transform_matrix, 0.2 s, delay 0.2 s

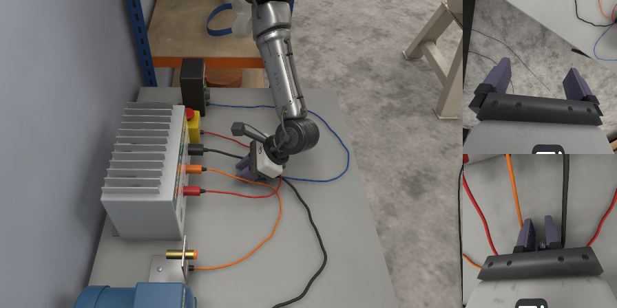R 137 -473 902, -1 -62 -79, -100 2 0, 20. L 479 -55 1308, 11 -30 -95, -95 -32 -1, 94. Camera 623 -511 1569, -63 1 -78, 0 100 1
right matrix: -0.010 -1.000 -0.012 0.137 -0.786 0.015 -0.618 -0.473 0.618 0.004 -0.786 0.902; gripper: 0.020
left matrix: 0.299 -0.947 0.114 0.479 -0.897 -0.320 -0.304 -0.055 0.325 -0.011 -0.946 1.308; gripper: 0.094

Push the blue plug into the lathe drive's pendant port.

right matrix: -0.010 -1.000 -0.011 0.137 -0.786 0.015 -0.618 -0.466 0.618 0.003 -0.786 0.902; gripper: 0.028
left matrix: 0.300 -0.947 0.114 0.478 -0.897 -0.320 -0.304 -0.055 0.325 -0.011 -0.946 1.308
